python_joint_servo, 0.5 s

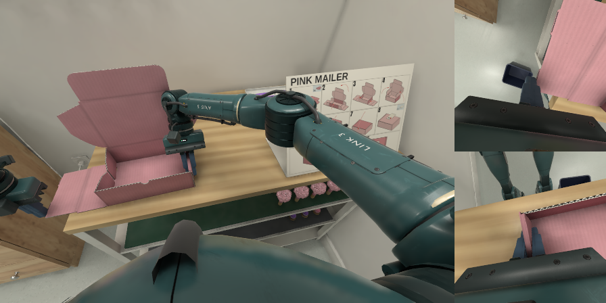R joints 80 -5 -97 45 -72 98 -133, 456 27 895, -47 -3 -88, -6 100 -1, 8. L joints 68 75 -84 96 82 -75 25, 419 440 869, 0 0 -100, 7 -100 0, 0. Torso joints 415. Base. Head -11 47. Camera 107 -16 1342, 67 -14 -73, -20 -98 0
right.servo_j([1.404, -0.085, -1.687, 0.791, -1.264, 1.718, -2.315])
right.gripper.move(0.008)
left.servo_j([1.180, 1.316, -1.458, 1.670, 1.438, -1.314, 0.439])
left.gripper.move(0.000)
torso.move(0.415)
base.move(0.000, 0.000, 0.000)
head.move(-0.200, 0.820)

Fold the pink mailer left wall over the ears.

right.servo_j([1.402, -0.088, -1.688, 0.788, -1.264, 1.717, -2.315])
right.gripper.move(0.000)
left.servo_j([1.158, 1.377, -1.379, 1.574, 1.801, -1.281, 0.187])
